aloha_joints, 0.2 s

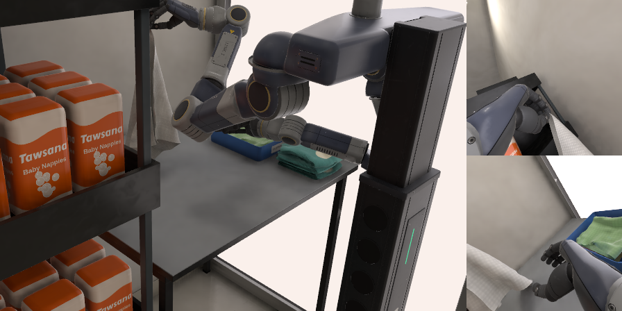R joints 7 -16 -36 112 -51 -28 123, 471 -16 955, 67 69 -26, 72 -70 0, 49, tips 15 15 124, 21 78 126, 4 79 126, -13 79 122, -27 82 110. L joints -6 63 -42 87 -56 -106 47, 590 148 1243, 56 60 -57, -40 -41 -82, 0, tips 15 -47 121, 21 -54 125, 4 -52 124, -13 -50 122, -28 -52 110. Torso joints 594. Base. Camera -556 1014 1560, 61 -66 -44, -71 -70 6
[-0.100, 1.108, -0.733, 1.522, -0.972, -1.853, 0.817, 0.00, 0.015, -0.047, 0.121, 0.021, -0.054, 0.125, 0.004, -0.052, 0.124, -0.013, -0.050, 0.122, -0.028, -0.052, 0.110, 0.122, -0.277, -0.624, 1.952, -0.892, -0.483, 2.148, 0.51, 0.015, 0.015, 0.124, 0.021, 0.078, 0.126, 0.004, 0.079, 0.126, -0.013, 0.079, 0.122, -0.027, 0.082, 0.110, 0.594, 0.000, 0.000, 0.000]

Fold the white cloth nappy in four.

[-0.128, 1.108, -0.718, 1.462, -1.030, -1.857, 0.848, 0.00, 0.017, -0.057, 0.117, 0.020, -0.045, 0.122, 0.004, -0.050, 0.123, -0.013, -0.050, 0.122, -0.028, -0.052, 0.110, 0.143, -0.267, -0.729, 1.912, -1.130, -0.571, 2.381, 0.51, 0.015, 0.015, 0.124, 0.021, 0.078, 0.126, 0.004, 0.079, 0.126, -0.013, 0.078, 0.122, -0.028, 0.081, 0.110, 0.594, 0.000, 0.000, 0.000]
